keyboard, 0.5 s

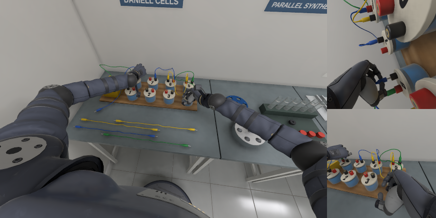R 106 531 463, -66 74 13, 19 0 98, 9, tips 18 30 106, 18 64 107, 7 44 74, -10 41 66, -21 39 59. L -183 518 698, -51 43 74, -82 0 -57, 2, tips 18 -34 106, 18 -57 108, 6 -45 63, -10 -43 57, -22 -41 51. Base. Camera 644, 0 80 60, 100 0 0

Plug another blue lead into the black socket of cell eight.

L> a1 f10 s2 x2 thumb 0 -7 -3 index 1 5 -3
